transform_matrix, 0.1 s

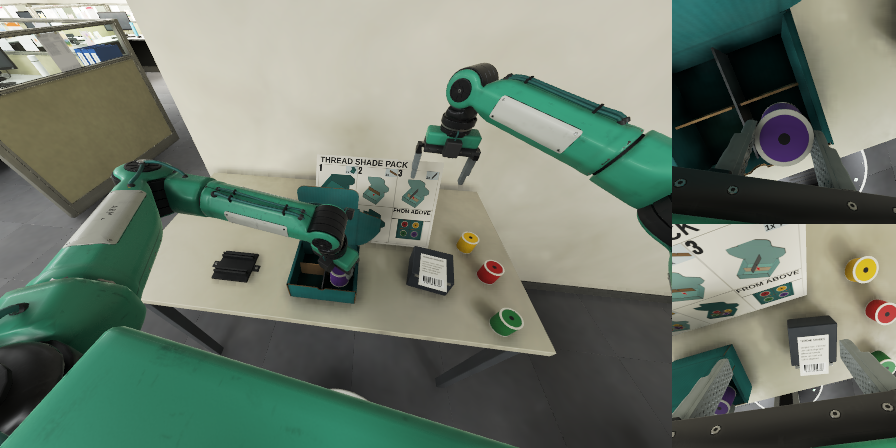R 685 -119 313, 0 0 -100, 0 -100 0, 110. L 466 93 120, 19 -8 -98, -40 -92 0, 54. Base. Head 14 46. Camera 134 20 653, 67 17 -72, 24 -97 0
right matrix: 1.000 0.000 -0.001 0.685 0.000 -1.000 -0.001 -0.119 -0.001 0.001 -1.000 0.313; gripper: 0.110
left matrix: 0.899 -0.396 0.188 0.466 -0.387 -0.918 -0.084 0.093 0.206 0.003 -0.979 0.120; gripper: 0.054
base: 0.000 0.000 0.000
head: 0.244 0.805

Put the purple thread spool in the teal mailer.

right matrix: 1.000 0.000 -0.001 0.685 0.000 -1.000 -0.001 -0.118 -0.001 0.001 -1.000 0.313
left matrix: 0.899 -0.395 0.189 0.466 -0.386 -0.919 -0.085 0.094 0.207 0.003 -0.978 0.089; gripper: 0.045
